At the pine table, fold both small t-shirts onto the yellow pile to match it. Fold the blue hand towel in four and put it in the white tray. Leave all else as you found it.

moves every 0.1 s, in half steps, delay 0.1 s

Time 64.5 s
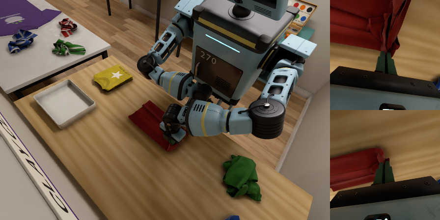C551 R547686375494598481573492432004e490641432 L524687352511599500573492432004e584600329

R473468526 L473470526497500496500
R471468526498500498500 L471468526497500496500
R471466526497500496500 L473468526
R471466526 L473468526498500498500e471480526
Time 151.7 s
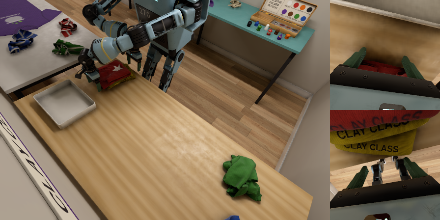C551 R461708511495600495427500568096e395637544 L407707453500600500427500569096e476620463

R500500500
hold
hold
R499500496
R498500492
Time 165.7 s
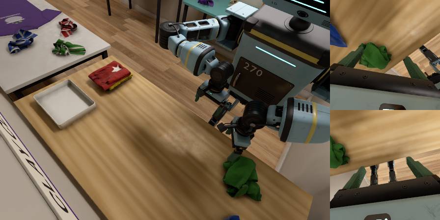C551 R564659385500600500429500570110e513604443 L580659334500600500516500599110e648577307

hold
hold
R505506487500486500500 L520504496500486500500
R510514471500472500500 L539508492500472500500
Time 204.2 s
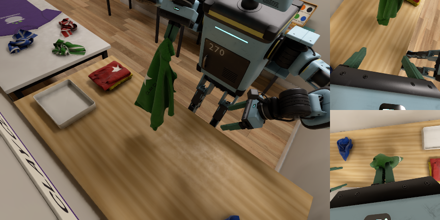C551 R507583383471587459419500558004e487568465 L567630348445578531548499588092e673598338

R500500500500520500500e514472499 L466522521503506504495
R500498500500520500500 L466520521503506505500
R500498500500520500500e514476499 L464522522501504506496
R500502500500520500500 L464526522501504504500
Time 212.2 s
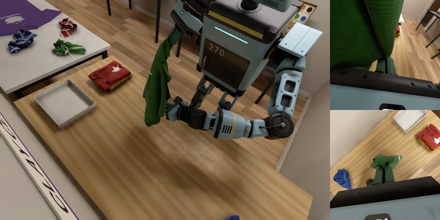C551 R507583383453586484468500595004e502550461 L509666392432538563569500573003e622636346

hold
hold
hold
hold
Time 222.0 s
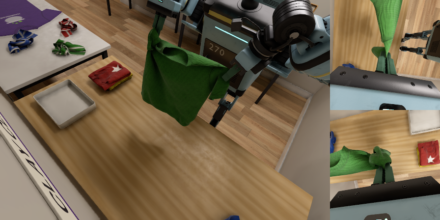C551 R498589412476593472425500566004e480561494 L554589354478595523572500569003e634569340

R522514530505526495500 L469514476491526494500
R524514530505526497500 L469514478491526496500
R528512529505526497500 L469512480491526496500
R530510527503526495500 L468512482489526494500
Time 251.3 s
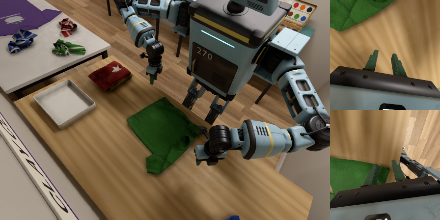C551 R498683449500600500539500592037e454600506 L557680323500600500599500512036e633611324

hold
hold
hold
L500502502
hold
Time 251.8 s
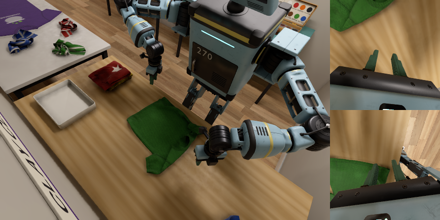C551 R498683450500600500539500592037e454600506 L557680323500600500599500512036e633611324

hold
hold
L488502521500514500503
L476504544500528500504e473498499
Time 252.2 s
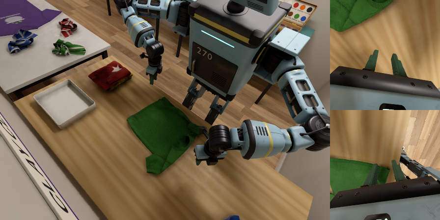C551 R498683450500600500539500592037e454600506 L557681323500600500599500511036e632611324

R500500500 L472504555500534500500
L472504553498534500500
L474506554500532500500
L474506554500532500504
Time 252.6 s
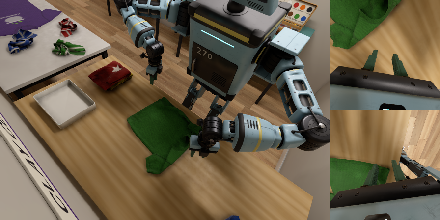C551 R498683450500600500539500592037e454600506 L551682335500600500599500486040e625611324

L472504553500534500500
L472506553500534500500
L472504553500532500500
L474504552500532500504
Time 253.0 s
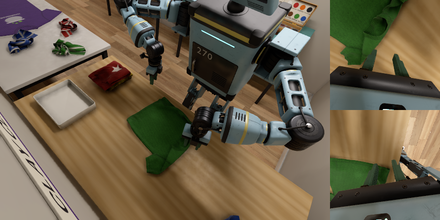C551 R498683450500600500539500592037e454599506 L545683346500600500593500462044e616613325

L474504552500534502500e457500509
L472506553500534502500
L472504553500532500500
L475506550502530500500
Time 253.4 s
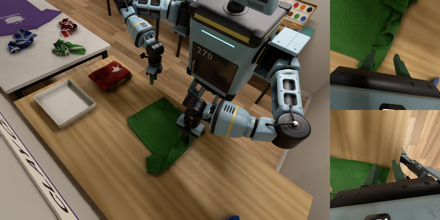C551 R498683450500600500539500592037e454599506 L539684357500600499580500440048e607614327

L484502532500520500500
L494500511500506500503
hold
L502500498
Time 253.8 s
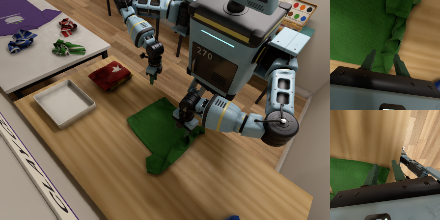C551 R498683450500600500539500592037e454599506 L536684363500600500573500432051e603614328

hold
hold
hold
L502518500500500500496
L504536499500500500492
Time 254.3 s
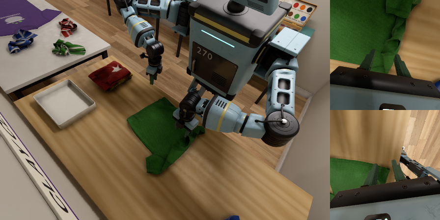C551 R498683450500600500539500592037e454599506 L536684363500600500573500432050e604615328

L506546499
L506544499500500500496
L506544499
L506542501500500500497
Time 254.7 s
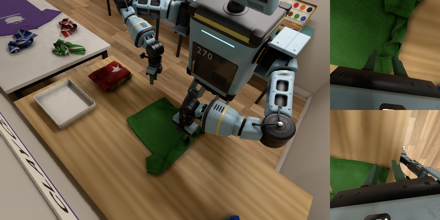C551 R498683450500600500539500592037e454599506 L538694363500600500573500432039e604620329

L506542499
L506542499
L502538500e499512504
L500530502
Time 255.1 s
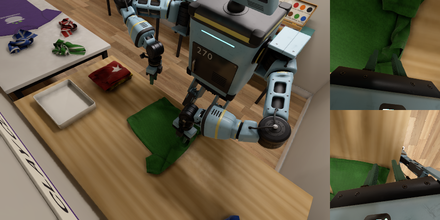C551 R498683450500600500539500592037e454599506 L539703362501600500573500432036e604624330

L500526500
L500524500
L500516500
hold
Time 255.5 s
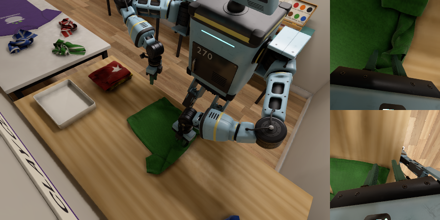C551 R498683450500600500539500592037e454599506 L539709363500600500573500432036e604626331

hold
hold
L502498498500500500492
L504500497500500500484
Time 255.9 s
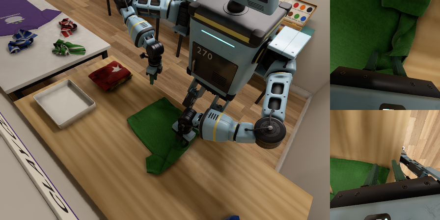C551 R498683450500600500539500592037e454599506 L539709362500600500573500432028e604626331

L503500495
L504500497500500500490
L504498497500500500490
L504500497500500500495
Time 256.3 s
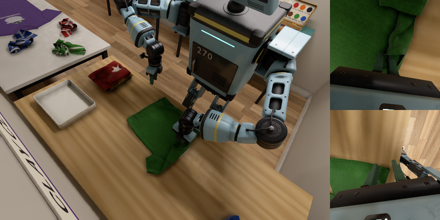C551 R498683450500600500539500592037e454599506 L540709362500600500573500432011e605626331

L505500495500500500495
hold
L502500498
hold
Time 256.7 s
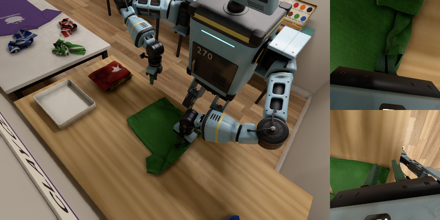C551 R498683450500600500539500592037e454599506 L541709361500600500573500432003e606626331

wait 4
L504492497503500504500
L507484494506500507500
L508480490506500507500
L507480493507500507500
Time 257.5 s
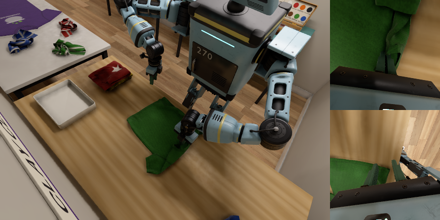C551 R498683450500600500539500592037e454599506 L542706360497600502573504432003e610625329

L507480493507500507500
L507482493506500507500
hold
L502496498
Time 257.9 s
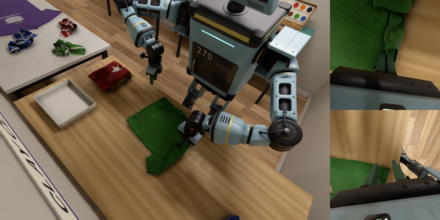C551 R498683450500600500539500592037e454599506 L543703358492599507573510432003e615623327

hold
L500500500
hold
L502500500502500500500
L507494494505500503500
L512488487508500509500
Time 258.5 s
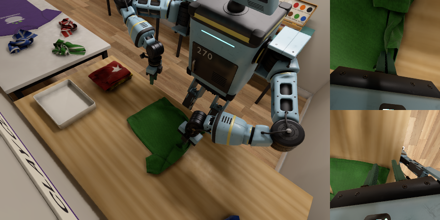C551 R498683450500600500539500592037e454599506 L543702358492599508572511432003e617623327

L515484483508500511500
L517484482508500509500
L515484485508500509500
L515486485508500511500
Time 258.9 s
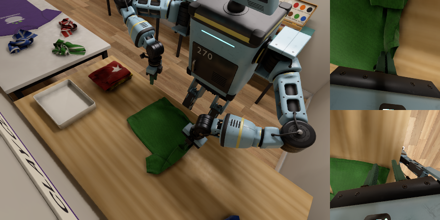C551 R498683450500600500539500592037e454599506 L547699355486598513571520433003e626621326

L517496482510500510500
L519504482510500510500
L518506480511500512500
L518506480511500512500
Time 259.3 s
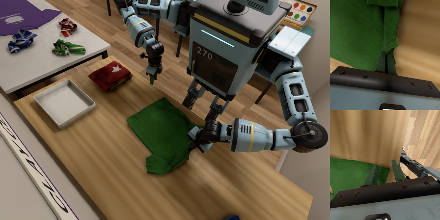C551 R498683450500600500539500592037e454599506 L550698351478595520569530435003e635621326

L518508480511500512500
L518508480510500510500
L516510480510500508500
L513512483508500509500
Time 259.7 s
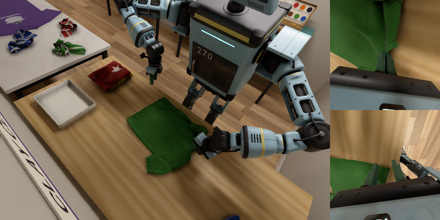C551 R498683450500600500539500592037e454599506 L554700347471591528566540437003e643622327

L515514485506498507500
L515514485506498507500e517498503
L515514485506500507500
L515514485506500507500
